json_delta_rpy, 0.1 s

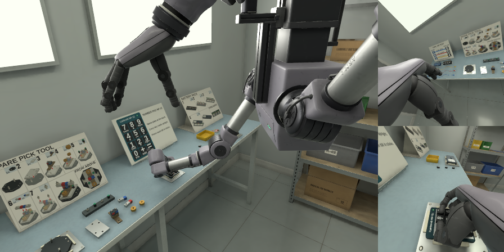R 502 -372 20, 28 -36 -89, -78 -62 1, 8, tips 15 30 109, 22 61 110, 5 44 66, -12 41 59, -28 39 53. L 411 317 631, 0 0 -100, -100 0 0, 96, tips 15 12 123, 26 -105 124, 5 -106 125, -16 -106 122, -40 -102 103. Base. Camera 306 742 759, 5 -92 -39, -100 -4 -3

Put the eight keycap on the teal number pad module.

{"right": {"position": {"x": -0.1, "y": -1.0, "z": 4.0}, "grip": 0.13, "index": {"index_x": 0.0, "index_y": 3.3, "index_z": 0.0}, "middle": {"middle_x": 0.0, "middle_y": -0.9, "middle_z": 2.4}, "ring": {"ring_x": 0.2, "ring_y": -1.4, "ring_z": 2.4}, "little": {"little_x": 0.0, "little_y": -1.0, "little_z": 2.3}}}
